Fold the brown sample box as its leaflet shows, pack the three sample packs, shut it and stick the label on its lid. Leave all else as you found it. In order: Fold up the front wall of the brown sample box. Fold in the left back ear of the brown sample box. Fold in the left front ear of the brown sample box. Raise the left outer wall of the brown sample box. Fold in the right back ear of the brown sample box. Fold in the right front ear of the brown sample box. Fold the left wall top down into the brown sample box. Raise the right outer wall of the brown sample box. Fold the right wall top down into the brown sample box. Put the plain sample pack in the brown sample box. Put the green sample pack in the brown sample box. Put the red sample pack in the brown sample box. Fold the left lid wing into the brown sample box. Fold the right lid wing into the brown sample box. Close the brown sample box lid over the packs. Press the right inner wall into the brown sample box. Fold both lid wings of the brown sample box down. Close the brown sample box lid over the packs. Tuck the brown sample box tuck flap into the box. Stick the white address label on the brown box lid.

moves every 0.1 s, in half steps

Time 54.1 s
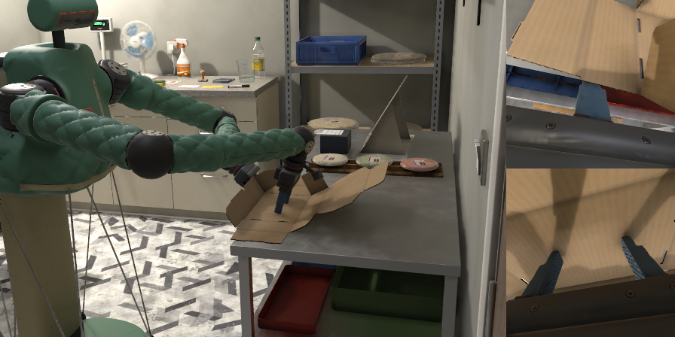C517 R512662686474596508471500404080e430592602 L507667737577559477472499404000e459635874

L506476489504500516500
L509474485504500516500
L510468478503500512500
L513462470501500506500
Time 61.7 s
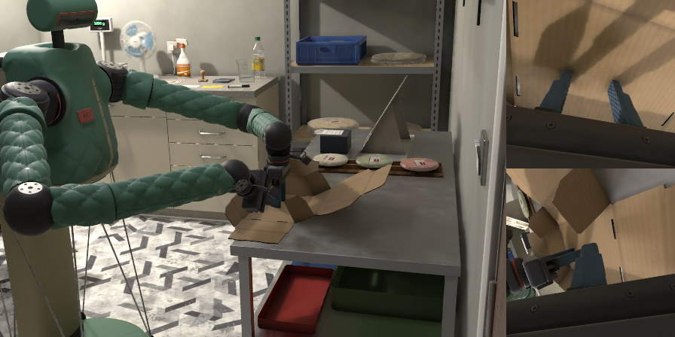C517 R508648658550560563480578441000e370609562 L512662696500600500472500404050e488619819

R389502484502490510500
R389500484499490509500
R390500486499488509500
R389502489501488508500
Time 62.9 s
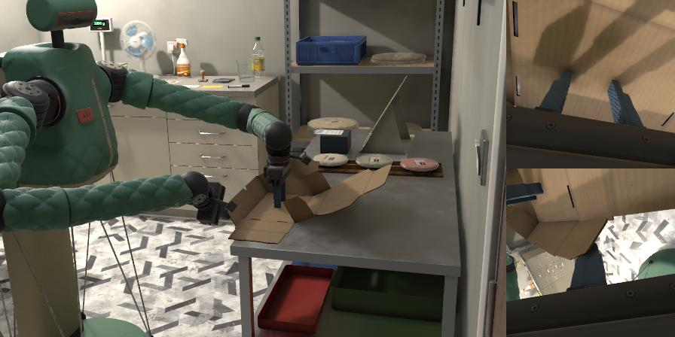C517 R473656658535564569479577439000e347607556 L512662696500600500472500404050e488619819

R539480485
R547482493
R550482505
R552482515
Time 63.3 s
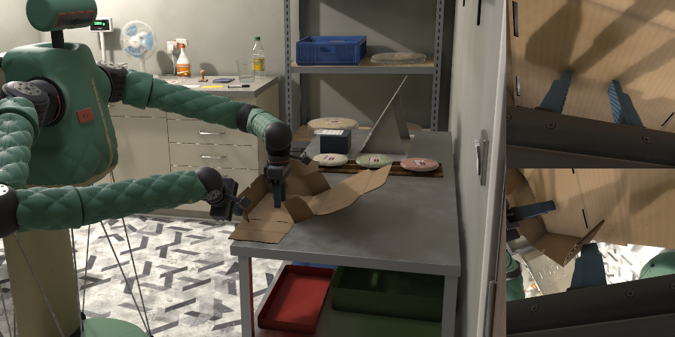C517 R483653657534564569479577439000e353608557 L512662696500600500472500404050e488619819

R549480527501496502500e567508519
R542480537502492506500
R534484544501488508500
R525492548502488510500
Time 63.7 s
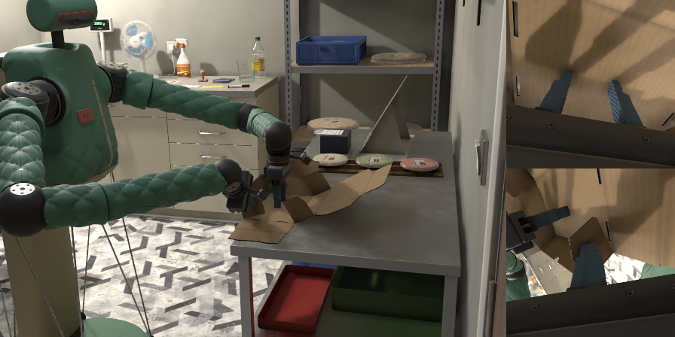C517 R491650665527565572480576439000e366609561 L512662696500600500472500404050e488619819

R514498553504490509500
R506504554503490507500
R494510553503490507500
R486514549502492506500e535514520
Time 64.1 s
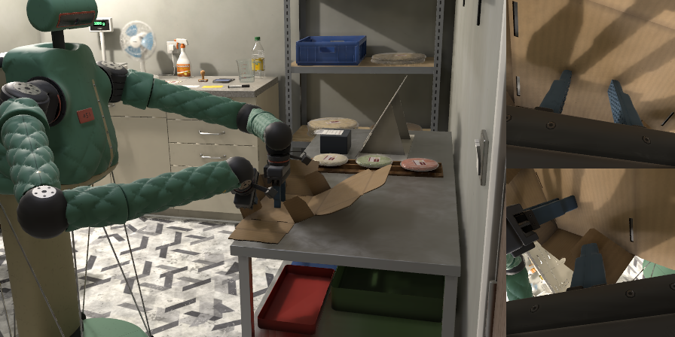C517 R492652675517564575479577439000e376612566 L512662696500600500472500404050e488619819

R479518542500494504500
R476518534
R483512520500500500500
R493498505500500500540
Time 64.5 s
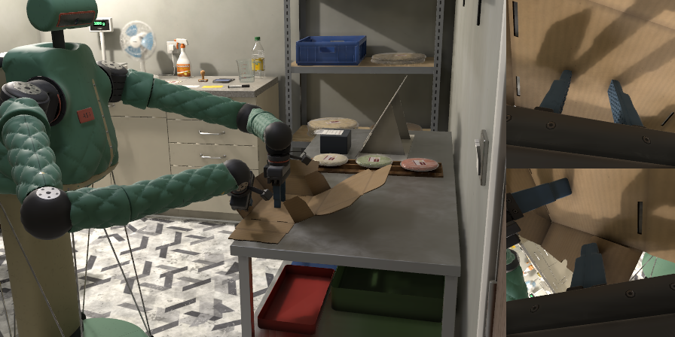C517 R488655681515564575480576439000e377613567 L512662696500600500472500404050e488619819

R504468474500500500540
R512440447499496498540
R515434448494486496540
R512446467488476492540
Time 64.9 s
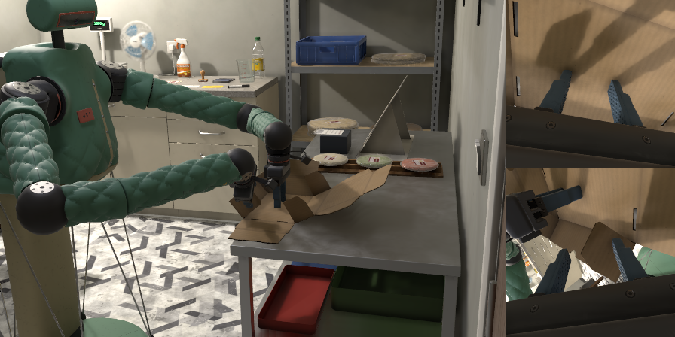C517 R491644672512566574485575436067e376610565 L512662696500600500472500404050e488619819

R511456485485468491540e545474513
R511466491483466490530
R511470495483468490500
R513472495485468489500
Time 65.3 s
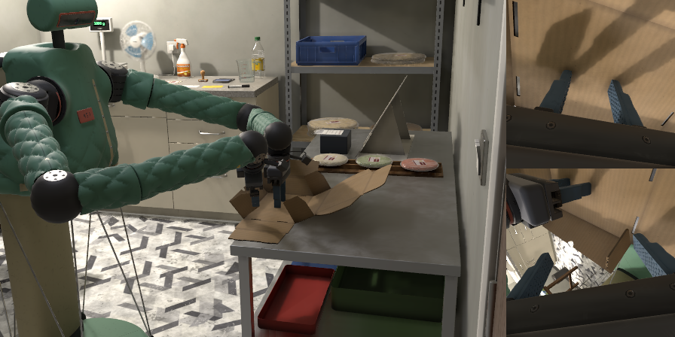C517 R493638669500574568507567426108e384604567 L512662696500600500472500404050e488619819

R514472492485468491500
R517476493483466492500
R520478491483466490500
R520482491483468490500
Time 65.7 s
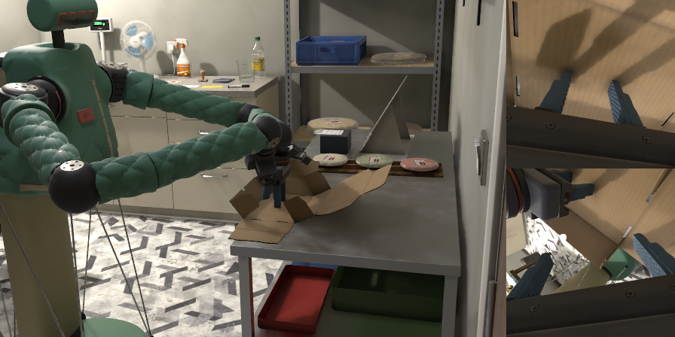C517 R497633667490581558530558424108e393600571 L512662696500600500472500404050e488619819

R523482488485468489500
R525484487485468489500e549476527
R527484486483466490500
R528486488483466490500
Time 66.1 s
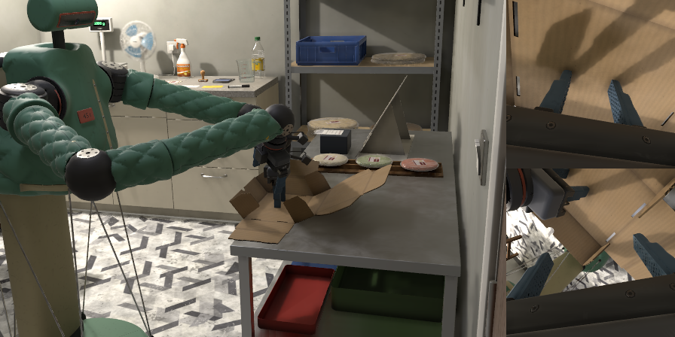C517 R502631664485587547549548427108e401594575 L512662696500600500472500404050e488619819

R528486488483468490500
R527486486483468490500
R527488486485468491500
R528494488485468491500
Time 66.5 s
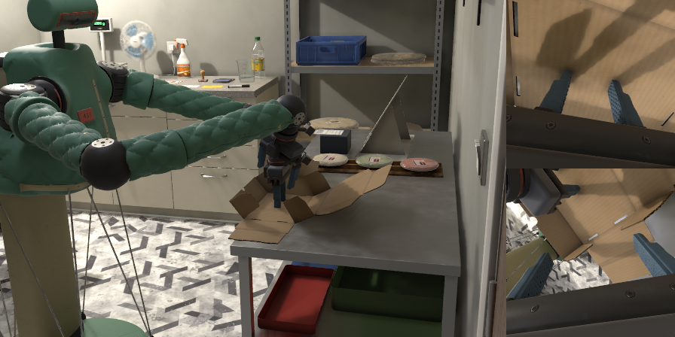C517 R509628660481593531571535438108e409590580 L512662696500600500472500404050e488619819

R528500488483468490500
R526504489482466488500e533482527
R523512488483466490500
R522516491485470491500
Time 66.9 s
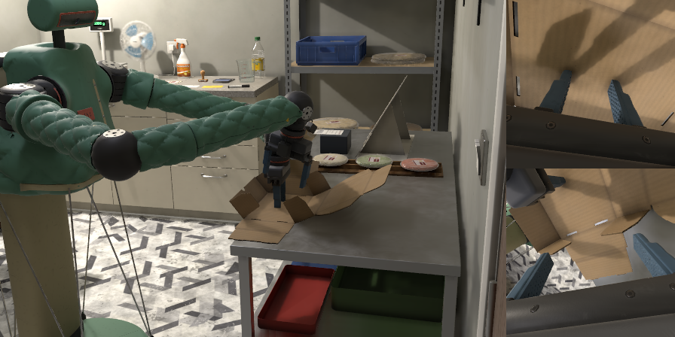C517 R514630658483597515586523454108e414586585 L512662696500600500472500404050e488619819

R513514495491482493500
hold
hold
R499496503500500500500
hold
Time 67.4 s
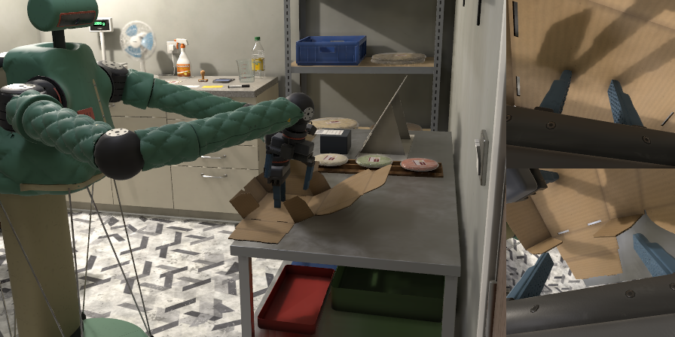C517 R515632657484598512589519458108e415586586 L512662696500600500472500404050e488619819

R499500503
R503514501497496499500
R506530499495492498500
R509536501494490496500
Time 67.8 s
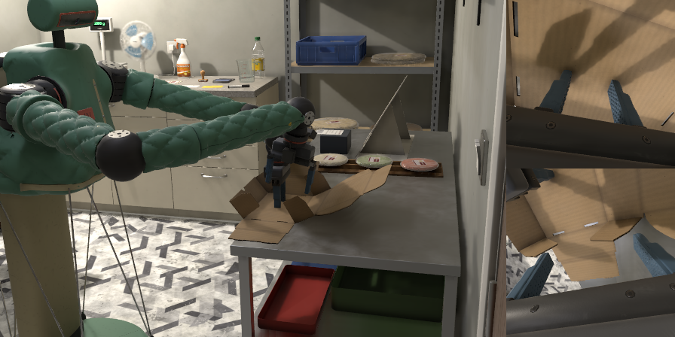C517 R516636656485598509590518461108e416587587 L512662696500600500472500404050e488619819

R511536500494488496500
R511536500496488495500
R505532502497490497500
R482516508497494499500e501506502
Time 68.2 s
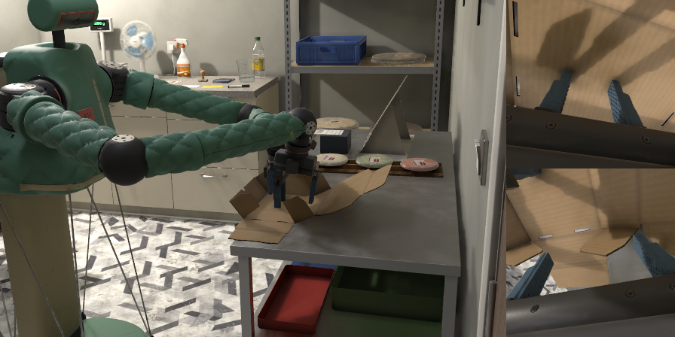C517 R518643656486599505593515468108e417590588 L512662696500600500472500404050e488619819

R457496516
R449486517
R451490519
R453496518500500500500
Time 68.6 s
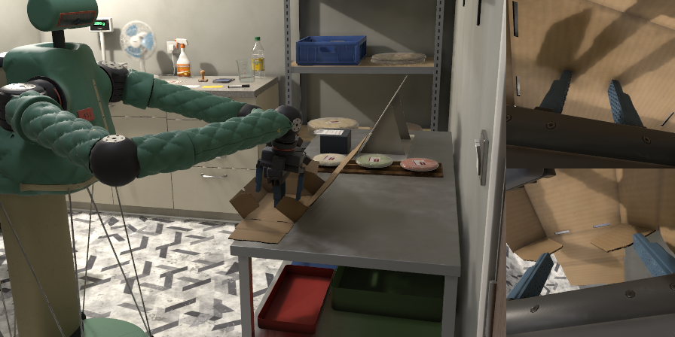C517 R508642660487599504594513468108e413589584 L512662696500600500472500404050e488619819

R453500518
R455504517502500506500
R459508515e497510499
R472510512498500496500e494506496
